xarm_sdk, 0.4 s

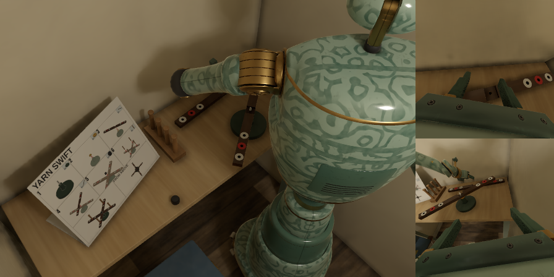R 290 -106 224, 50 71 -49, 82 -57 0, 110. L 498 371 80, 67 29 -68, 42 -91 2, 62. Base. Camera -690 325 1261, 60 4 -80, 7 -100 0
right.set_servo_cartesian([289.7, -106.4, 224.4, -179.8, -60.4, 54.9])
right.set_gripper_position(850)
left.set_servo_cartesian([497.5, 371.5, 80.1, 178.4, -47.2, 25.8])
left.set_gripper_position(478)
base.move(0.0, 0.0, 0.0)

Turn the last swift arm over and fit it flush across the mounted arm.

right.set_servo_cartesian([289.4, -106.4, 224.4, -179.8, -60.4, 54.9])
left.set_servo_cartesian([491.1, 371.1, 81.7, 177.9, -49.1, 8.7])
